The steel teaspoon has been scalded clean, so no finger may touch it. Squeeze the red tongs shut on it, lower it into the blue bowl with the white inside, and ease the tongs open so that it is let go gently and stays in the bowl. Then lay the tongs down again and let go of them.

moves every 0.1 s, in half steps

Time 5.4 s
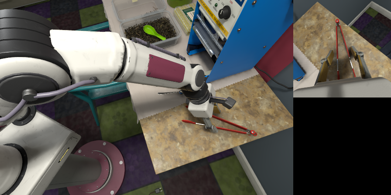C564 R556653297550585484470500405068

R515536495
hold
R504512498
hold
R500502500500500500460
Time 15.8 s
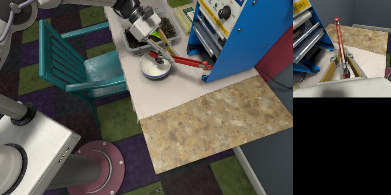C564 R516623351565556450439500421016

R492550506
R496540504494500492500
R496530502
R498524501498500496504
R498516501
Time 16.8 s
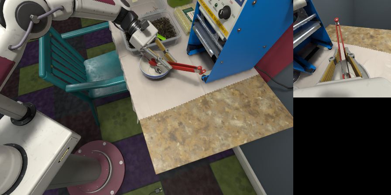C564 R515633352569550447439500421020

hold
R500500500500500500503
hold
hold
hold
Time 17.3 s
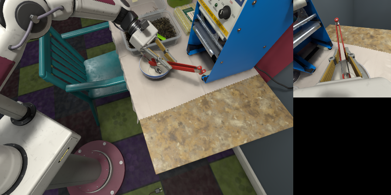C564 R515633352569550447439500421023

hold
hold
hold
hold
hold
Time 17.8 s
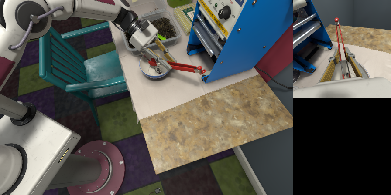C564 R515633352569550447439500421023

hold
hold
hold
hold
hold
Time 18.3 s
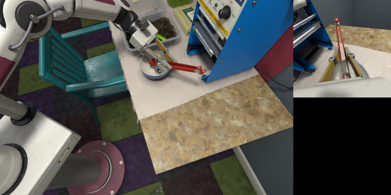C564 R515633352569550447439500421023

hold
hold
hold
hold
hold
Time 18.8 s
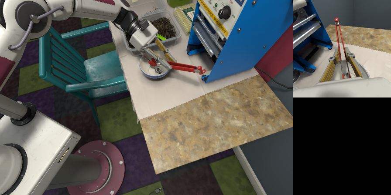C564 R515633352569550447439500421023

hold
hold
hold
hold
hold
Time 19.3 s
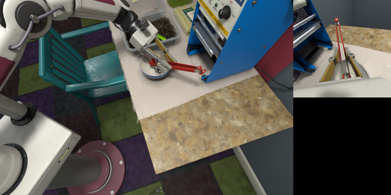C564 R515633352569550447439500421023

hold
hold
hold
hold
hold
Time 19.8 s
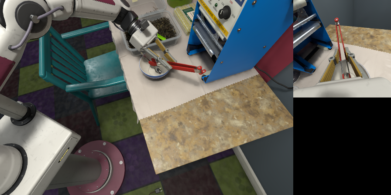C564 R515633352569550447439500421023

hold
hold
hold
hold
hold
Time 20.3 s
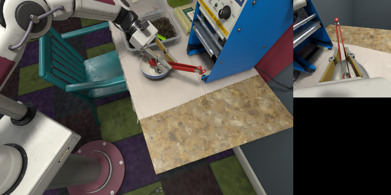C564 R515633352569550447439500421023

hold
R500496500
R502484499502500504500
R504468498504500507500
R508444494509500513500
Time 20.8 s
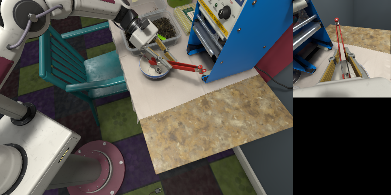C564 R515631352568551448439500420023

R513428487514500520500
R530426471517496525500
R545442455516490532500
R563476433512482532500
R573508417509478531500
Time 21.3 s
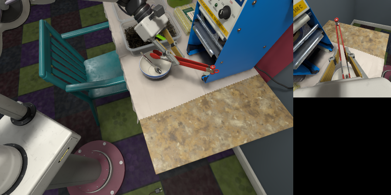C564 R521619346560567456443497418023

R577534404506476526500
R578544401507478523500
R578548401507482519500
R576548402508484516500
R575548400509486513500
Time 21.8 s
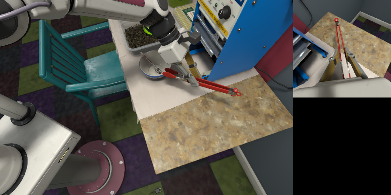C564 R537627326553578468457493410023

R575546398510486511500
R574546396511484508500
R572548397510480506500
R567550402511478504500
R559556413510478502500
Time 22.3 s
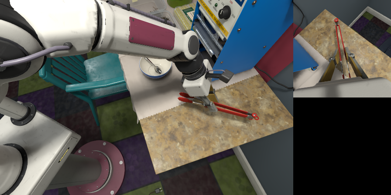C564 R553637305551584480469496405023

R542570437508484498500
R523582462504490498500
R510578484
R502566495500498500500
R500546500
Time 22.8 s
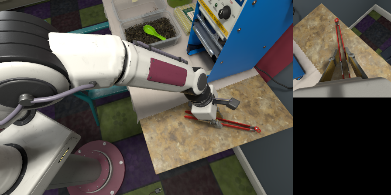C564 R558652297552584487476499403023

R500532500
R500518500
hold
hold
R498500501
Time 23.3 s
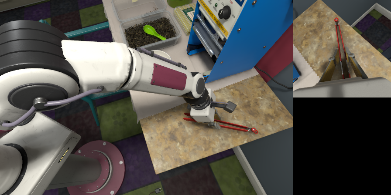C564 R558656297552584487476500403023

hold
hold
hold
hold
hold
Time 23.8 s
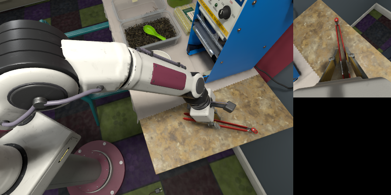C564 R558656297552584487476500403023

R500500500500500500527
hold
hold
hold
hold
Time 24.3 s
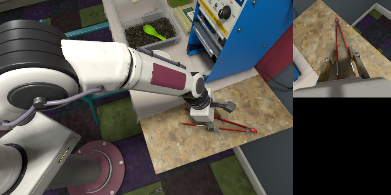C564 R558656297552584487476500403051

hold
R500500500500500500525
hold
hold
hold
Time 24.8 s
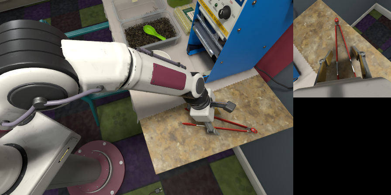C564 R558656297552584487476500403076

R498494501500500500503
R495482503
R486462503500500500509
R476442501501500502500
R462424496501502506510
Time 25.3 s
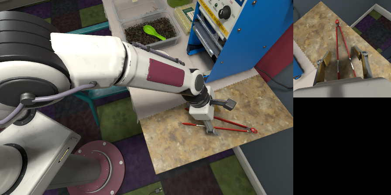C564 R556652297552584487476500403087

R449410492500502513500
R439408490503502519509
R435412494505500524500
R439426499507500523503
R451444504507498519500
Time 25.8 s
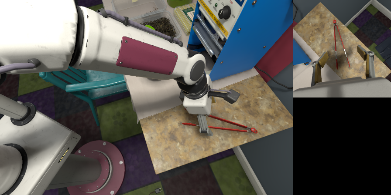C564 R545634296543590489476499403111

R467464505504498513500
hold
R494494501
hold
hold
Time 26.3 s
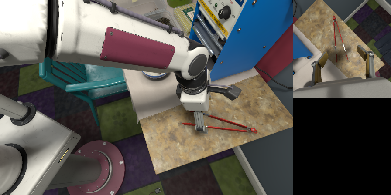C564 R541629296537592491476500403111

hold
hold
hold
hold
hold
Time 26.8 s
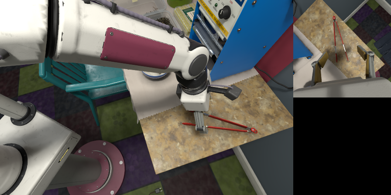C564 R541629296537592491476500403111

hold
hold
hold
hold
hold
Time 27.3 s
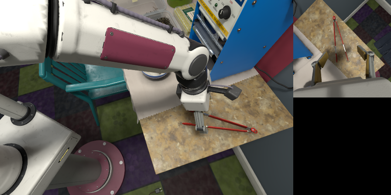C564 R541629296537592491476500403111

hold
hold
hold
hold
hold
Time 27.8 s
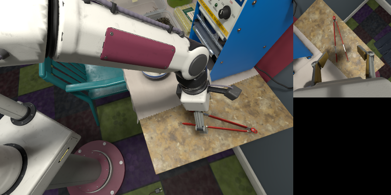C564 R541629296537592491476500403111

done
